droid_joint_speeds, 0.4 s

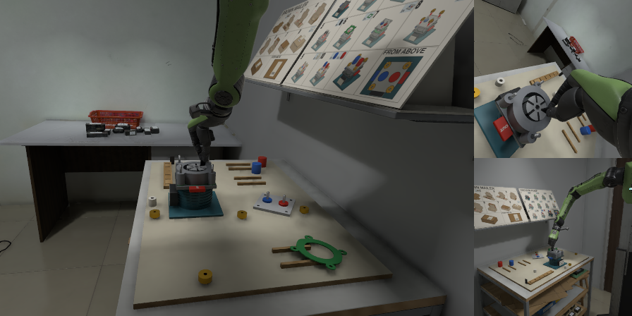R joints -51 71 88 10 46, 283 -503 965, 13 -15 -98, 91 41 6, 0, tips 15 40 125, 16 54 125, 6 45 65, -10 42 57. Torso joints 931. Base. Camera -435 -394 1193, 92 -26 -30, -25 -97 7

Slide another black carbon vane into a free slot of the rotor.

[0.04, -0.09, 0.02, -0.08, -0.14, 1.00, 0.000, 0.000, 0.000, 0.000, 0.000, 0.000, 0.000, 0.000, 0.000, 0.000, 0.000, 0.000, -0.003, 0.000, 0.000, 0.000]
